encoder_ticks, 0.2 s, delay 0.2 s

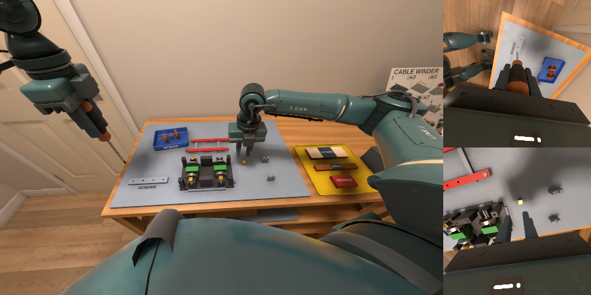R joints 78 52 -83 114 -97 91 -103, 411 -206 100, 0 0 -100, -26 -97 0, 24. L joints 113 40 -95 97 109 -97 139, 455 168 277, 0 0 -100, 99 -16 0, 29. Torso joints 391. Base. Head -18 47. Camera 105 -25 499, 65 -21 -73, -31 -95 0
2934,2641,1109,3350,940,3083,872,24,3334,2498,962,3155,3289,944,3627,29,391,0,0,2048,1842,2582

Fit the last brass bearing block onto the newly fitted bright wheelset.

2891,2653,1086,3319,894,3035,834,24,3334,2497,962,3155,3289,944,3627,0,391,0,0,2048,1844,2582
